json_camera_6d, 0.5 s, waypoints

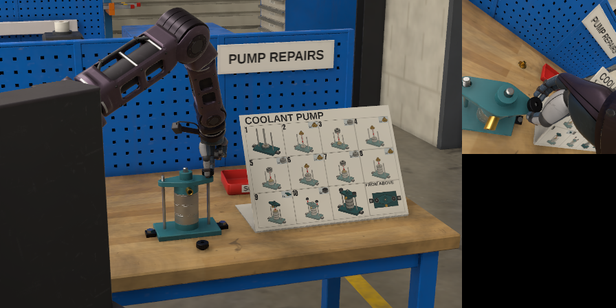R -56 39 1748, 0 96 30, 5 -30 95, 31, tips 13 17 104, 20 61 105, 5 61 105, -8 34 49, -18 35 44. Base. Camera 712, 0 -96 -30
{"arm": {"position": [-0.056, 0.039, 1.748], "rotation": [-0.999, -0.020, 0.047, 0.051, -0.295, 0.954], "gripper": 0.031, "thumb": [0.013, 0.017, 0.104], "index": [0.020, 0.061, 0.105], "middle": [0.005, 0.061, 0.105], "ring": [-0.008, 0.034, 0.049], "little": [-0.018, 0.035, 0.044]}, "base": [0.000, 0.000, 0.000]}

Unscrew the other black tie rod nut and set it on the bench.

{"arm": {"position": [-0.056, 0.038, 1.750], "rotation": [-0.452, -0.267, 0.851, 0.892, -0.140, 0.430], "gripper": 0.030, "thumb": [0.013, 0.020, 0.104], "index": [0.020, 0.059, 0.105], "middle": [0.005, 0.059, 0.105], "ring": [-0.008, 0.033, 0.055], "little": [-0.018, 0.034, 0.049]}, "base": [0.000, 0.000, 0.000]}
